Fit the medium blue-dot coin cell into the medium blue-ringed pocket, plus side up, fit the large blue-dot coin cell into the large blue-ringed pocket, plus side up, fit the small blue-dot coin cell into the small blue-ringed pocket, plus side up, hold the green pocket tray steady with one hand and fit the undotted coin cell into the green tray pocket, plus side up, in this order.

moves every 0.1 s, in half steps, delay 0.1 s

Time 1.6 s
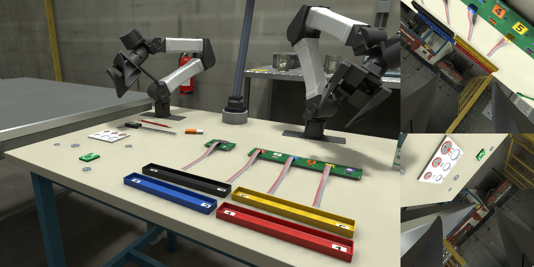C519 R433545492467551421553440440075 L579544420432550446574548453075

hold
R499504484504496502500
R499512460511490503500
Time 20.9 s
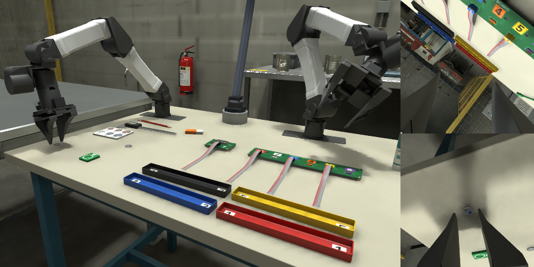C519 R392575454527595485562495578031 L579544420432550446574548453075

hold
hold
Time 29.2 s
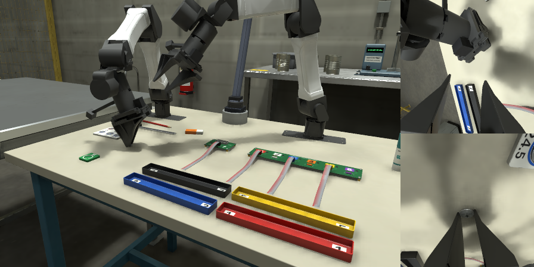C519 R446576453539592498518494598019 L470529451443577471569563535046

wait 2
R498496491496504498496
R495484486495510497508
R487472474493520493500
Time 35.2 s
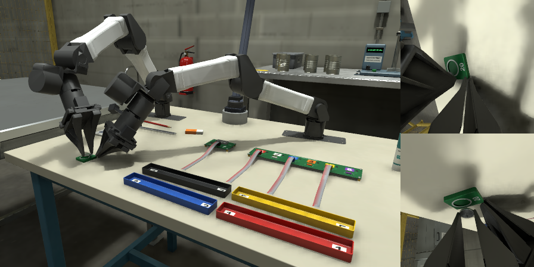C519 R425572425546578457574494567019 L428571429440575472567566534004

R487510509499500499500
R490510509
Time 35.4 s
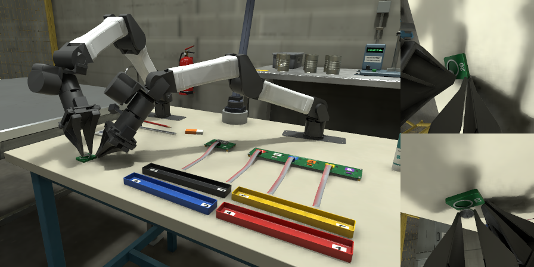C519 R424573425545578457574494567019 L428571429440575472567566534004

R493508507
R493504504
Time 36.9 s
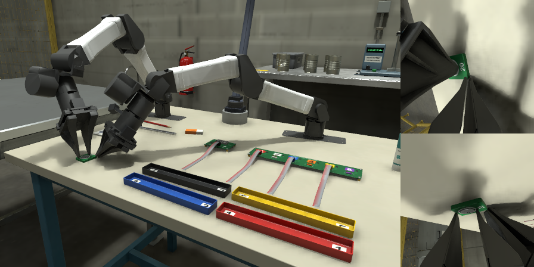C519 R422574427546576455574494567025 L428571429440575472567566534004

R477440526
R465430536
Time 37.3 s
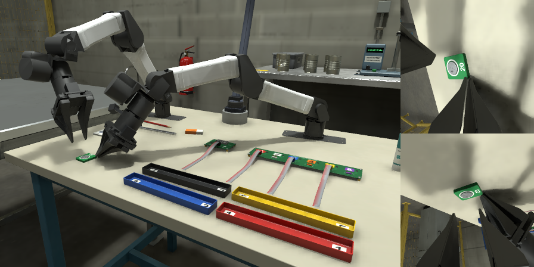C519 R417563432546577456574494567032 L428571429440575472567566534004

R465448536 L514480504
R471460531 L514474504
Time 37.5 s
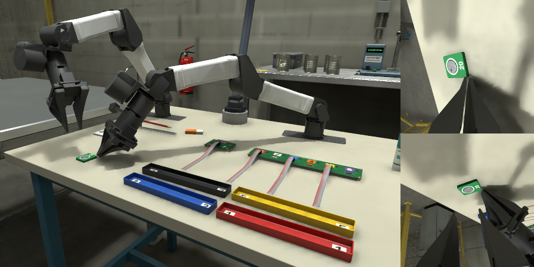C519 R414558435546578456574494567032 L429570430441576472568565534004

R482476519 L510478505
L507488502
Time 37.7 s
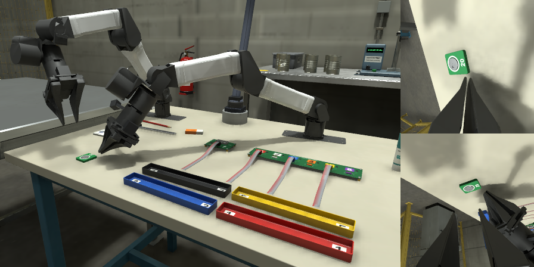C519 R411554438545578457574494567032 L430568430442576473568565534004

R499494501497500500500
hold
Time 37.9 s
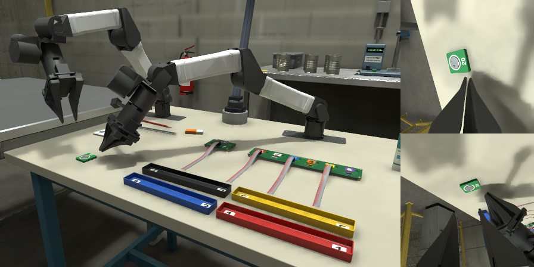C519 R410553439545578457574494566032 L431567430442577473569564534004

hold
L508476503500498500536
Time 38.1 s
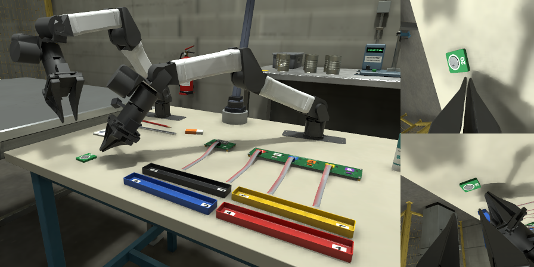C519 R410553439545578456575494566032 L431568430442577473569564534004

L522454510
L540440518
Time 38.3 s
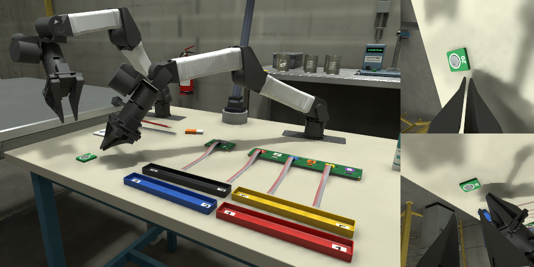C519 R410553439545578456575494566032 L432566431443577472569564535017

L552440526
L555448526
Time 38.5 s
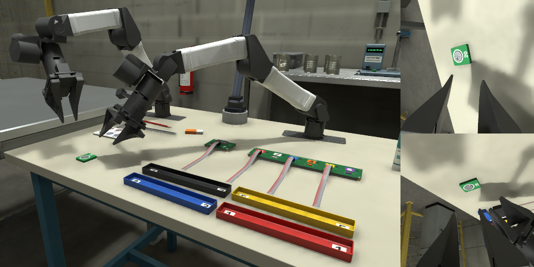C519 R410553439545578456575494566032 L436561433443577473569563535040

L546460521
L529478512
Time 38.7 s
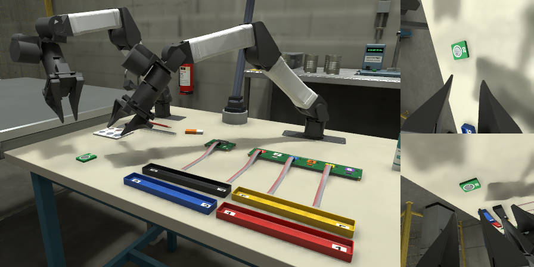C519 R410553439545578456575494566032 L441556435443577473569563535040

hold
L504496502500500500500
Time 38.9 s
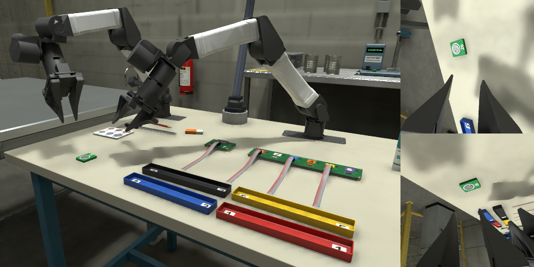C519 R410553439545578456575494566032 L443555436443577473569563535040

hold
hold
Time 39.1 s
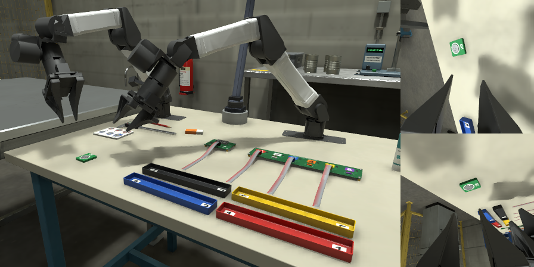C519 R410553439545578456575494566032 L444555436443578473569563535040

hold
hold
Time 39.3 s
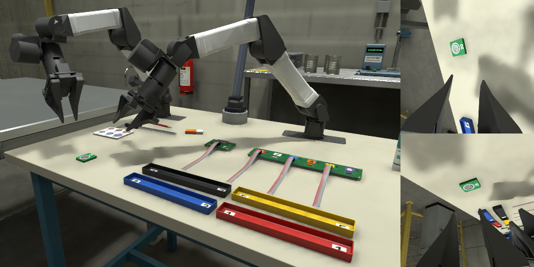C519 R410553439545578456575494566032 L444555436443578473569563535040

hold
hold
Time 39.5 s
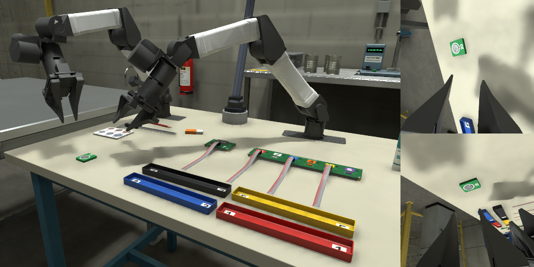C519 R410553439545578456575494566032 L444554436443578473569563535040

hold
hold
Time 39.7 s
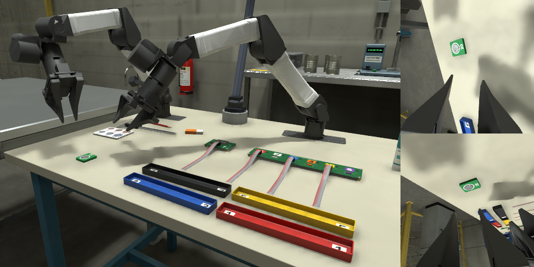C519 R410553439545578456575494566032 L444554436443578473569563535040

done
